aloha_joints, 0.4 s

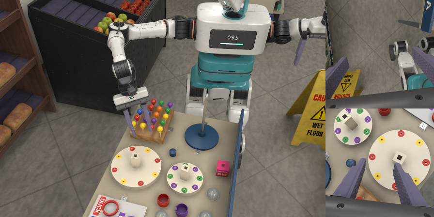R joints 108 62 -104 81 -72 71 0, 575 -361 153, 30 28 -91, 32 -93 -18, 56. L joints 146 58 -105 103 -52 115 -130, 340 300 353, 0 0 -100, 0 -100 0, 128. Torso joints 314. Base. Camera 1371 -206 1027, -73 -7 -68, -9 100 0
[2.551, 1.006, -1.830, 1.792, -0.915, 2.010, -2.273, 1.00, 1.879, 1.083, -1.809, 1.411, -1.256, 1.243, -0.002, 0.43, 0.314, 0.000, 0.000, 0.000]

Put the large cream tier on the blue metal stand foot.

[2.551, 1.007, -1.830, 1.795, -0.916, 2.008, -2.272, 1.00, 2.046, 0.958, -2.021, 1.377, -1.337, 1.190, 0.282, 0.43, 0.315, 0.000, 0.000, 0.000]
